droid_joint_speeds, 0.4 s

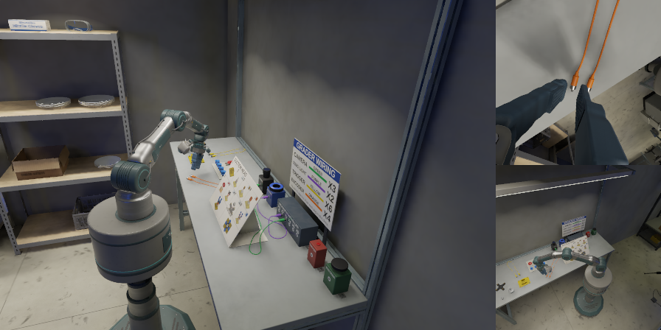R joints -72 65 56 6 76 -81, 207 631 66, -19 -25 -95, -46 -83 32, 21. Torso joints 281. Base. Camera 467 -1185 957, 4 90 -43, 100 -3 3

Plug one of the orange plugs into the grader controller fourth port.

[-0.01, 0.01, 0.01, 0.00, -0.01, -0.02, 0.77, 0.000, 0.000, 0.000, 0.000]
